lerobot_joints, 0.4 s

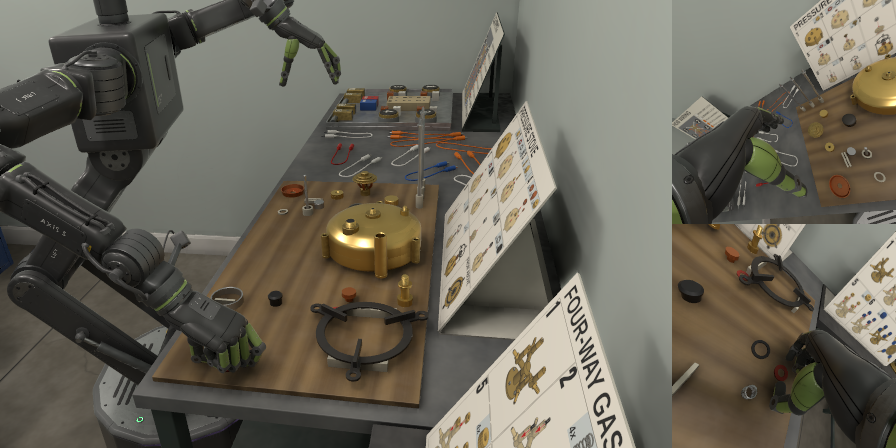R joints 82 108 -114 94 95 -21 -6, 303 -619 11, 0 0 -100, 98 -20 0, 22, tips 17 21 106, 17 73 108, 6 44 74, -10 40 66, -21 39 60. L joints 105 20 -80 114 72 -100 90, 426 2 289, 0 0 -100, -100 0 0, 96, tips 15 12 123, 21 -106 124, 4 -106 125, -13 -107 122, -28 -104 102. Torso joints 380. Base. Camera 492 -1297 601, -2 89 -46, 100 -1 -5
{"right_j1.pos": 82.1, "right_j2.pos": 107.8, "right_j3.pos": -114.0, "right_j4.pos": 93.7, "right_j5.pos": 94.8, "right_j6.pos": -21.2, "right_j7.pos": -6.5, "right_grip.pos": 23, "right_thumb_x.pos": 16.7, "right_thumb_y.pos": 21.3, "right_thumb_z.pos": 106.4, "right_index_x.pos": 16.5, "right_index_y.pos": 72.6, "right_index_z.pos": 107.9, "right_middle_x.pos": 6.3, "right_middle_y.pos": 43.6, "right_middle_z.pos": 74.3, "right_ring_x.pos": -9.6, "right_ring_y.pos": 39.8, "right_ring_z.pos": 65.9, "right_little_x.pos": -21.5, "right_little_y.pos": 38.9, "right_little_z.pos": 59.8, "left_j1.pos": 105.1, "left_j2.pos": 20.1, "left_j3.pos": -80.3, "left_j4.pos": 113.8, "left_j5.pos": 71.8, "left_j6.pos": -99.7, "left_j7.pos": 90.5, "left_grip.pos": 100, "left_thumb_x.pos": 15.0, "left_thumb_y.pos": 12.0, "left_thumb_z.pos": 123.1, "left_index_x.pos": 21.1, "left_index_y.pos": -105.6, "left_index_z.pos": 124.2, "left_middle_x.pos": 4.0, "left_middle_y.pos": -106.2, "left_middle_z.pos": 125.3, "left_ring_x.pos": -12.6, "left_ring_y.pos": -106.9, "left_ring_z.pos": 121.5, "left_little_x.pos": -28.2, "left_little_y.pos": -104.4, "left_little_z.pos": 102.2, "t1.pos": 380.0, "forward.pos": 0.0, "left.pos": 0.0, "turn_left.pos": 0.0}

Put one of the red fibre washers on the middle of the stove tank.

{"right_j1.pos": 82.0, "right_j2.pos": 107.2, "right_j3.pos": -114.9, "right_j4.pos": 93.1, "right_j5.pos": 95.5, "right_j6.pos": -20.2, "right_j7.pos": -7.0, "right_grip.pos": 23, "right_thumb_x.pos": 16.7, "right_thumb_y.pos": 21.1, "right_thumb_z.pos": 106.5, "right_index_x.pos": 16.2, "right_index_y.pos": 72.6, "right_index_z.pos": 107.8, "right_middle_x.pos": 6.2, "right_middle_y.pos": 43.6, "right_middle_z.pos": 74.4, "right_ring_x.pos": -9.6, "right_ring_y.pos": 39.8, "right_ring_z.pos": 66.0, "right_little_x.pos": -21.4, "right_little_y.pos": 38.9, "right_little_z.pos": 59.9, "left_j1.pos": 105.1, "left_j2.pos": 20.1, "left_j3.pos": -80.3, "left_j4.pos": 113.7, "left_j5.pos": 71.8, "left_j6.pos": -99.7, "left_j7.pos": 90.5, "left_grip.pos": 100, "left_thumb_x.pos": 15.0, "left_thumb_y.pos": 12.0, "left_thumb_z.pos": 123.1, "left_index_x.pos": 21.1, "left_index_y.pos": -105.6, "left_index_z.pos": 124.2, "left_middle_x.pos": 4.0, "left_middle_y.pos": -106.2, "left_middle_z.pos": 125.3, "left_ring_x.pos": -12.6, "left_ring_y.pos": -106.9, "left_ring_z.pos": 121.5, "left_little_x.pos": -28.2, "left_little_y.pos": -104.4, "left_little_z.pos": 102.2, "t1.pos": 379.9, "forward.pos": 0.0, "left.pos": 0.1, "turn_left.pos": 0.0}
